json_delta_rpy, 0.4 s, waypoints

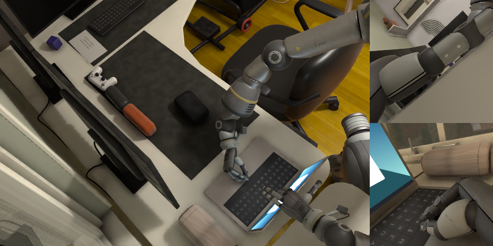R 655 37 32, -57 62 -55, 67 73 14, 0, tips 12 35 104, 18 42 106, 3 41 105, -9 36 98, -16 40 89. L 570 168 188, 41 -50 -76, -48 59 -64, 1, tips 104 -16 34, 16 -29 82, 4 -30 82, -11 -93 101, -30 -101 75. Camera 686 522 1252, 11 -52 -85, -98 8 -18

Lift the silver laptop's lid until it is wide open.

{"right": {"position": {"x": 0.5, "y": -9.2, "z": -19.2}, "rotation": {"roll": -1.3, "pitch": 0.2, "yaw": -0.3}, "thumb": {"thumb_x": 1.0, "thumb_y": 3.9, "thumb_z": -1.3}, "index": {"index_x": -0.4, "index_y": -2.6, "index_z": -0.5}, "middle": {"middle_x": 0.2, "middle_y": 0.2, "middle_z": -0.5}, "ring": {"ring_x": -1.5, "ring_y": 5.4, "ring_z": 3.8}, "little": {"little_x": -7.4, "little_y": 4.1, "little_z": 2.5}}, "left": {"position": {"x": 5.5, "y": -0.2, "z": 5.0}, "rotation": {"roll": 0.1, "pitch": 0.3, "yaw": 0.0}, "grip": 0.00, "thumb": {"thumb_x": 0.3, "thumb_y": 0.1, "thumb_z": 0.1}, "index": {"index_x": 2.5, "index_y": 7.1, "index_z": -9.2}, "middle": {"middle_x": 4.1, "middle_y": 6.3, "middle_z": -9.3}, "ring": {"ring_x": 0.1, "ring_y": -0.7, "ring_z": 0.1}, "little": {"little_x": 0.0, "little_y": -0.2, "little_z": 0.1}}}
